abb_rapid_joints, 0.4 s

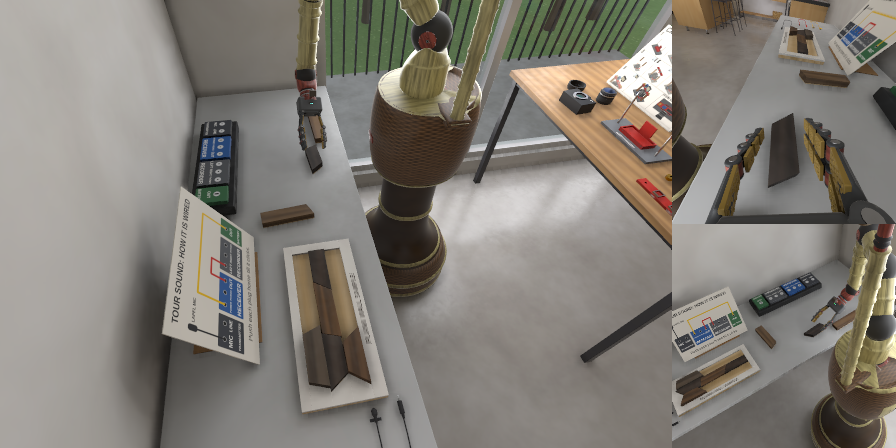R joints 30 34 47 91 56 59 -4, 425 -2 73, 1 81 -58, 98 11 17, 64. Torso joints 307. Base. Camera 528 1132 960, -11 -63 -77, -99 16 0
MoveAbsJ [30.3,33.7,47.0,91.4,56.0,58.7,-4.2], vmax, fine, tool0;
g_MoveTo 64.3;
Set_torso [307.4];
Set_base [0.0,0.0,0.0];

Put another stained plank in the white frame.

MoveAbsJ [29.7,36.1,47.1,89.5,56.6,58.4,-4.2], vmax, fine, tool0;
